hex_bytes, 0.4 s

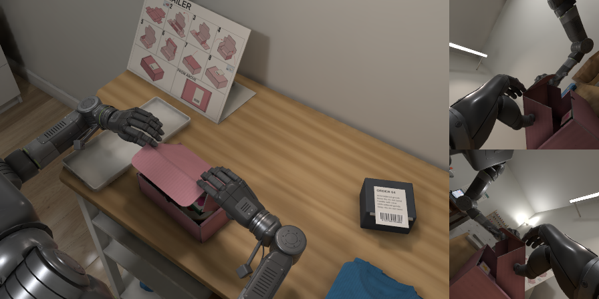R -41 896 688, -52 44 73, -50 -85 15, 52, tips 15 14 124, 21 81 126, 4 80 125, -12 81 121, -28 83 109. L -189 895 837, 84 39 -37, -21 87 44, 52, tips 15 -13 124, 21 -80 125, 4 -81 125, -12 -81 122, -28 -83 109. Base. Camera 1047, -1 74 68, 100 1 0

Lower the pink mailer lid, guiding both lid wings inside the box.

92B74783C94580B7EE7868008008008017F57F380080080080080080080080080091B8C67FB69A8197F07557FE7FD80C800800800800800800800800800800800800800800800
